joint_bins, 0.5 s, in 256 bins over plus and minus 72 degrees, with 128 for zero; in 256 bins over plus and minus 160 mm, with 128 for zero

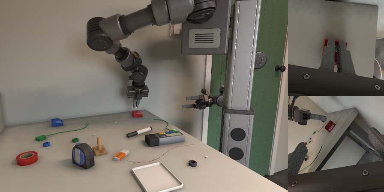R joints -60 10 -3 103 -16 45 -152, 137 -207 53, 93 37 -3, 27 -75 -60, 110. L joints 76 8 -122 111 -34 -41 -62, 398 -28 62, 26 -41 -87, -84 -54 1, 7. Torso joints 836. Base. Camera 27 1042 342, 28 -94 -20, -96 -29 0

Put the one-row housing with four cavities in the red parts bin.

128 128 128 128 128 128 128 255 127 127 128 129 125 125 133 10 128 128 128 128
